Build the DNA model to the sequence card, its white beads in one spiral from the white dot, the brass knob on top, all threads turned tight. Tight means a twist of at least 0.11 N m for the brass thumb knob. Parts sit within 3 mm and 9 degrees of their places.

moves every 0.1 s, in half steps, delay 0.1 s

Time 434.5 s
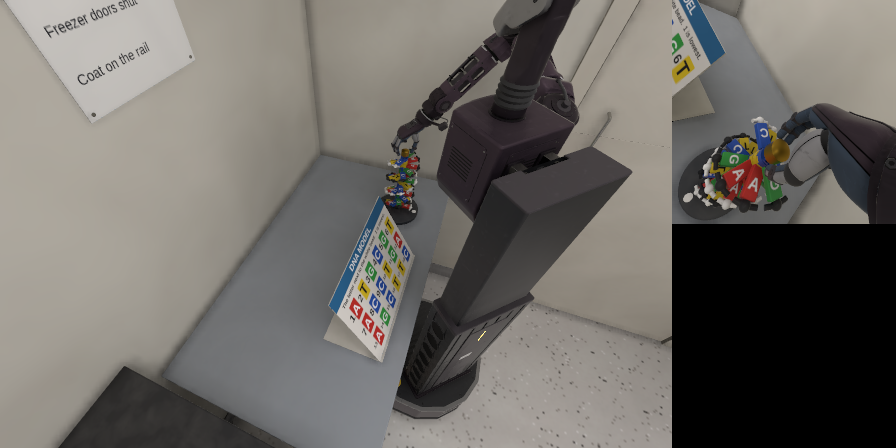C549 R555672481500600500400500491036t512515604i520563605m505564605r491534555l482532550e623580484

Rt500505500i500496500m500496500
hold
Rm500496500
Rt500504500i500497500m500496500
Rt500503500i500497500m500496500
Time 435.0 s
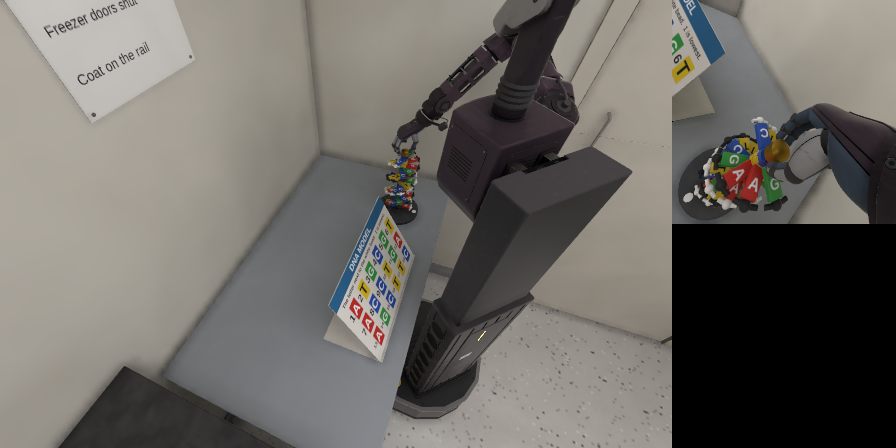C549 R556672481500600500400500491028t513519604i520560605m505560605r491534555l482532550e623580484

Rt500503500m500496500
Rt500499500i500497500m500496500
Ri500497500m500496500
Rm500495500
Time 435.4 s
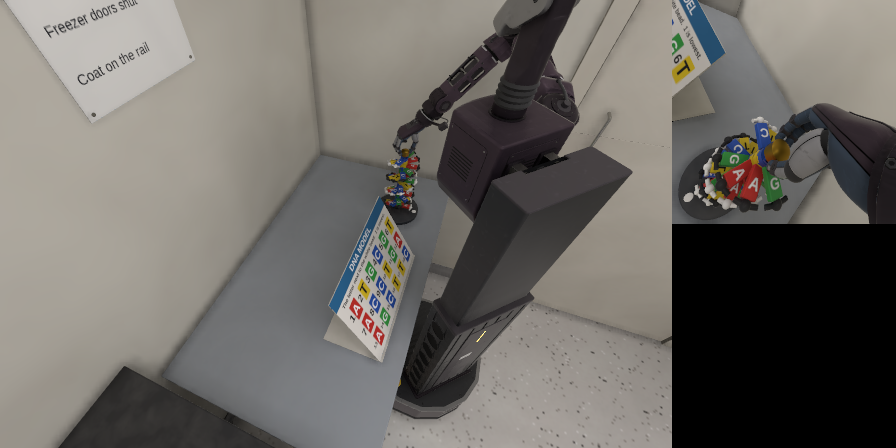C549 R556672481500600500400500491023t512520604i520557605m505555605r491534555l482532550e623580484

Rt500505499i499500500m500498499
Rt501513497i499497499m500496498r500500498l501501498
R501500496t501516496i499495498m500495497
R500500494t502516496i499493498m500493497r500500497
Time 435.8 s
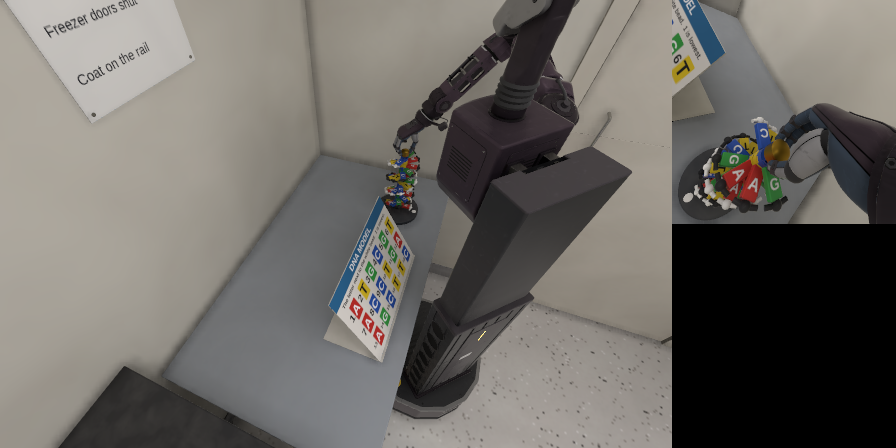C549 R556672481500600500400500491021t512522604i520556605m505554605r491534554l482533549e623580484

R497502491500504500500l501500498e530534505
R498500491501512498500t502516496i499492498m500492497r500500498e557564506
R500500494501526498500t503519494i499492498m500491496r500500498l500500498e570584504
R501500496501542498500t504521493i499491498m500490496r500500498l500500498
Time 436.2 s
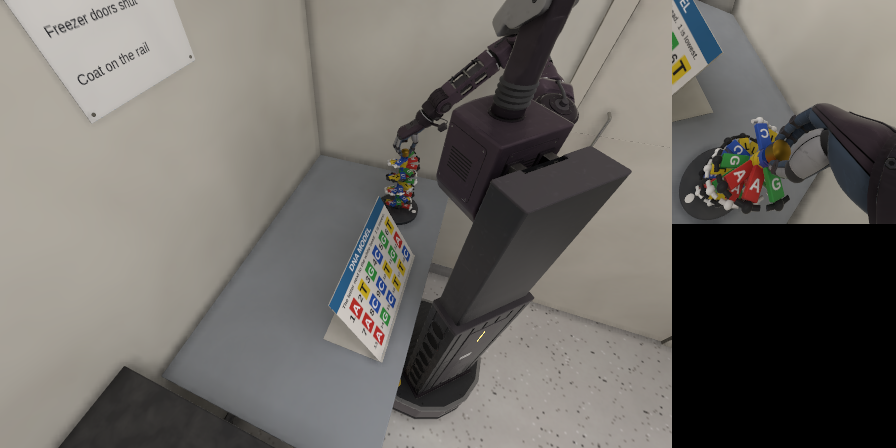C549 R556673481501600500400501496020t511522604i519555604m505554605r492534552l483533547e629586484

R501500496502554501500t505522492i499490497m500489495r500500498
R499500496502564501500t505521493r500500498l500500498
R499500498501568502500m499488495r500501498
R499500498501568502500
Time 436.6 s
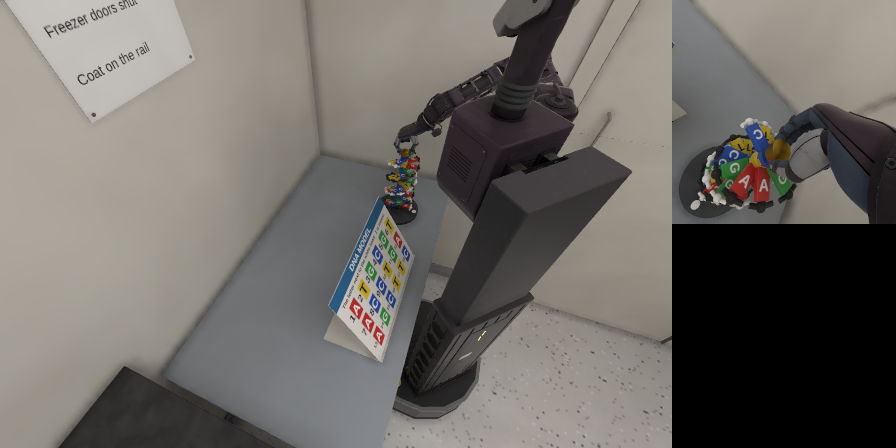C549 R556673481501600500406501533019t510523604i520555605m506554605r492534550l482533545e638601484

R499500498500568500500e478536504
R499500498500570500500t507521493r500501498l500501499e462522508
R499498498500568500500e449508510
R499500498500568500500t510521493e436492512
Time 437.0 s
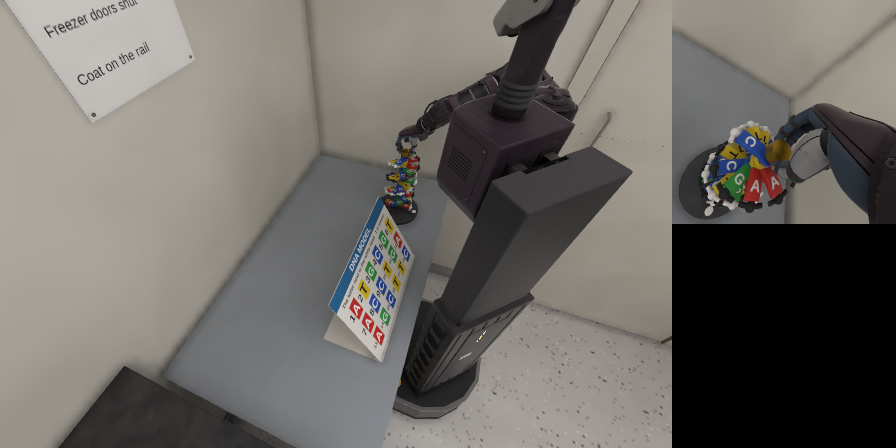C549 R556673481500600500431500572018t508524604i520554604m505554605r492535548l482534543e635609485

R497500495501568498500e418462516
R497500495501566498500
R497500495501556498500t514521493r500501500l500501500e394414500
R497498495502546499500e410420494
